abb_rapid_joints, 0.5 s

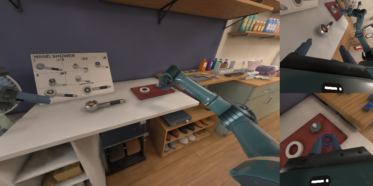R joints 70 51 -48 90 -145 84 50, 636 -415 55, 69 -35 -63, -45 -89 1, 31. L joints 66 45 -30 79 -68 87 -14, 546 213 112, 18 -86 -48, -78 -42 47, 92. Torso joints 246. Base. Head -20 26. Camera 115 -32 304, 84 -31 -45, -34 -94 0
T_ROB_R: MoveAbsJ [69.6,51.5,-47.9,89.7,-145.3,83.6,49.6], vmax, fine, tool0;
T_ROB_R: g_MoveTo 31.0;
T_ROB_L: MoveAbsJ [66.0,44.9,-29.9,79.3,-68.4,87.5,-14.0], vmax, fine, tool0;
T_ROB_L: g_MoveTo 92.0;
Set_torso [245.7];
Set_base [0.0,0.0,0.0];
Set_head [-20.0,26.5];

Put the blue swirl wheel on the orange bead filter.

T_ROB_R: MoveAbsJ [72.6,43.8,-49.4,97.8,-144.2,90.3,51.0], vmax, fine, tool0;
T_ROB_R: g_MoveTo 25.1;
Set_base [0.0,-0.1,0.0];
Set_head [-19.9,26.5];
